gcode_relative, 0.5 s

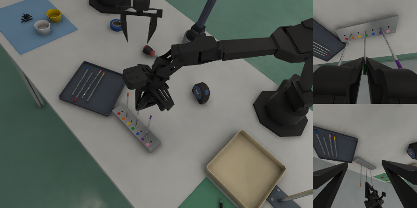R 311 -78 168, 40 37 -84, -68 74 0, 66. L 500 95 140, 45 -16 -88, 37 93 2, 4. Camera 785 295 713, -48 -25 -84, -63 77 14

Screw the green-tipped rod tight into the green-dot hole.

T2 G91 G1 X-1.3 Y-0.5 Z-0.2 A-0.5 B-0.2 C-48.1 S0.0
